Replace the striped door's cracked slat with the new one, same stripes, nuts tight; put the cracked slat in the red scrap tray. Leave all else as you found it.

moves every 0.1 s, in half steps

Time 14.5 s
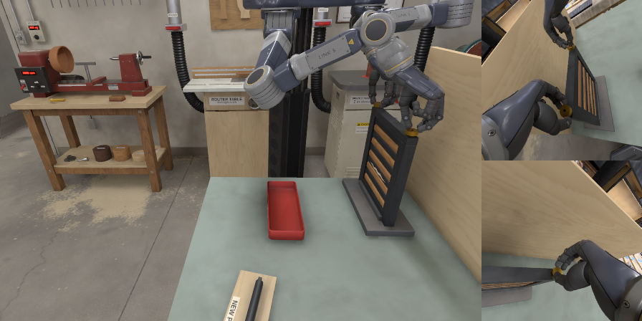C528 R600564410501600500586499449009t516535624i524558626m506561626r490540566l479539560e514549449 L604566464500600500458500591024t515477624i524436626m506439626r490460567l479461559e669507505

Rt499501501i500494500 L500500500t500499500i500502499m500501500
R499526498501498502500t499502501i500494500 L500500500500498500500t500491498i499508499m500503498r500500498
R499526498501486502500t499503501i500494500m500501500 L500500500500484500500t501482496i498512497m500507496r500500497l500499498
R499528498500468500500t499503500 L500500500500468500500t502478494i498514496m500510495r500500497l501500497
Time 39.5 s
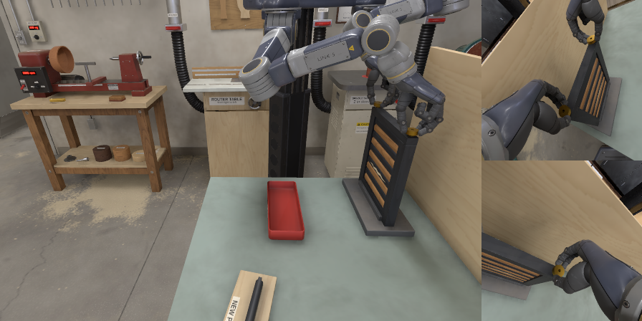C528 R599566409499600500599501488019t516529624i524562626m507563626r490542556l478542551e512542447 L603566464499600500424499565019t515473624i524439625m506437625r491459558l479460552e657498500

R500498503500412500500t499519494r500501499l500500499 L504500505502414499500r499499499l500499499e431476478
R499498506500412500500 L502500506500414497500e435468486
R499498506500412500500 L503498507500412500500i499506498r499499499l500499499e442470492
R499498506500420500500 L502498506500422500500t500486496r500499499e459488494
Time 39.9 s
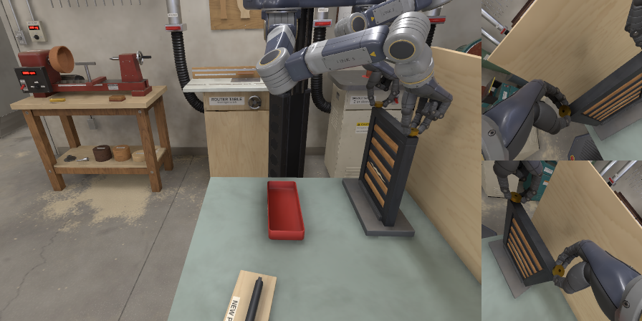C528 R599566409500600500586500551019t515529624i524562626m507564626r490543555l478542551e524535442 L604566464500600501400500505019t515473624i524440625m506437625r490458557l478459551e642492496

R499498506500440500500 L502498506500442500500t500484496i498507498m500508497e471494495
R499498506500462500500 L502498506500464500500t500486496i498506498m500507497r500499499e482490499
L502498506500484500500t501486496
Lt501484496i499507498m499508497
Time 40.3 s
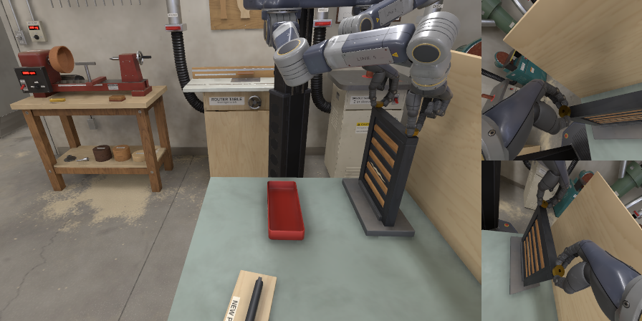C528 R599566409501600500566499575019t514529624i524562625m507564626r490543555l478542551e533530440 L604566464500600501403500474019t514473624i524440625m506437625r490457556l478458551e638490496

Lt502481494i499508497m499509496
hold
Rt501510498i499495499m500494498 L501498504500504500500t501490498i499504499m500505499
R501498504500506500500t501500500i500500501m500499500 L501498504500510500500t500501500i499500500m501500500
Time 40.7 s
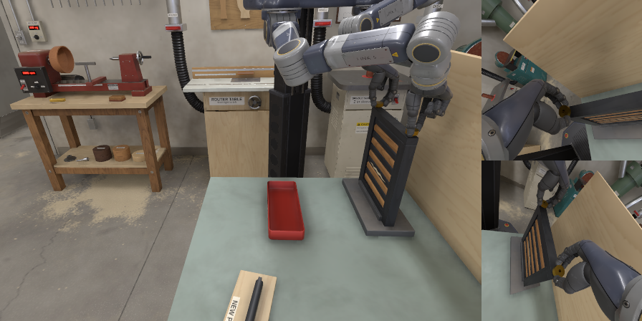C528 R599566409501600500567499574020t514528624i524562626m507564626r490543555l478542551e533530440 L604566464500600501403500475019t515473624i524440625m506437625r490457556l478458551e638490496

R501498504500518500500t500499500i500502500m500501500 L501498504500520500500t500502500i499498500m501498500
R500498503500532500500t500498500i500503500m500503500 L501500504498532501500t499503500i500497500m500497500
R500498503500550500500t500497499i500504499m500504499 L500500503498550501500t499503500i500496500m500496500
R501498502500570500500t501495499i500507499m500506499r500499502l500499501 L500500503500570500500t499504500i500492500m500494500r500501502l500501501
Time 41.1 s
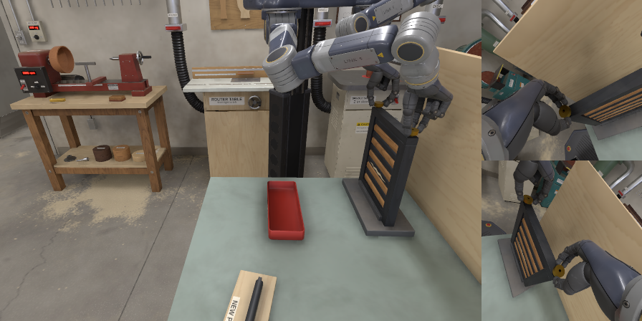C528 R599566409500600500586500551026t514525624i525566625m507568625r490543555l478542551e526535442 L604566464500600501400500505027t515477624i524436625m506434625r490457556l478458551e640488497

R501498502500582500500t501497500i499505500m500504500r500498506l501498505e435534519 L500498503500584500500t500503500r500503503l500501503e541492516
R503498503500584500500r500499505l501499504 L501498502500586500500t501500500r500502506l500501503e557502516
R503498503500584500500r500499503l501498504 L501500502500584500500t501498500r500501504l501502505e563510518
R503498503500586500500r500499505l500499504 L500500503500584500500r500500503l500500503e576526521
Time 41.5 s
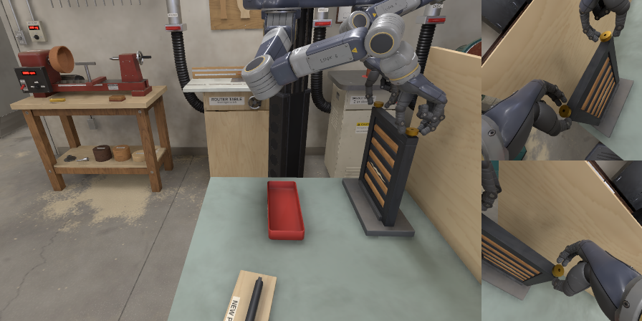C528 R599566409500600500599500490033t515523624i524571626m507571626r490541561l479539555e513541446 L603566464500600501423500564032t515478624i524430625m506430625r490460561l478460556e651488501

R501498502500586500500l500499504 L500500503498586501500r500500502l500500503
R500498503502586499500r500500504l500501503 L500500503498586501500r500500502l500500502e581520540
R501498504502586499500l501500502 L500498503500586500500r500500502e583530546
R500498503500586500500 L500498503500584500500r500500502l501500501
